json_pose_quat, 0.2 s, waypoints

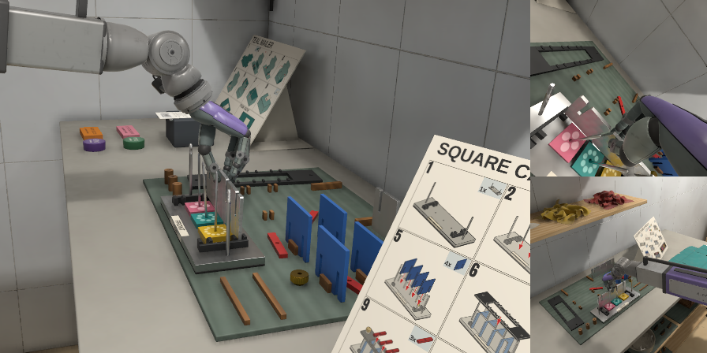R 734 -9 907, -7 -13 -99, 100 -5 -6, 1, tips 15 37 122, 21 53 121, 5 53 123, -13 52 119, -28 49 106. Base. Camera 359 -900 1229, 43 84 -32, 90 -44 4
{"arm": {"position": [0.734, -0.009, 0.907], "rotation": [0.023, 0.720, 0.690, -0.068], "gripper": 0.001, "thumb": [0.015, 0.037, 0.122], "index": [0.021, 0.053, 0.121], "middle": [0.005, 0.053, 0.123], "ring": [-0.013, 0.052, 0.119], "little": [-0.028, 0.049, 0.106]}, "base": [0.000, 0.000, 0.000]}

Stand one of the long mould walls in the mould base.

{"arm": {"position": [0.734, -0.013, 0.907], "gripper": 0.000, "thumb": [0.013, 0.060, 0.112], "index": [0.020, 0.043, 0.117], "middle": [0.005, 0.045, 0.119], "ring": [-0.012, 0.050, 0.118]}}
